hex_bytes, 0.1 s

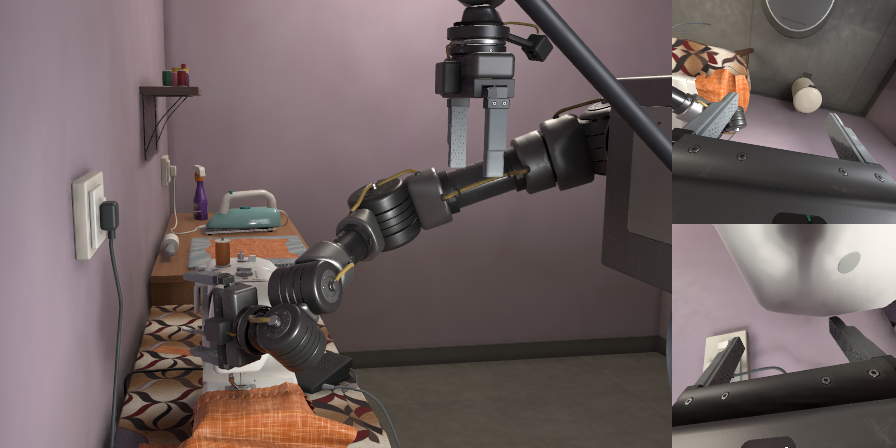R -213 323 1099, -74 4 67, 5 100 0, 108. L 161 69 863, 0 100 0, 17 0 -99, 110. Camera 1293, 0 16 99, 100 0 0

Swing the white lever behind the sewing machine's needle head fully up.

7A080F7417FA72E7E704B801800800800800800000
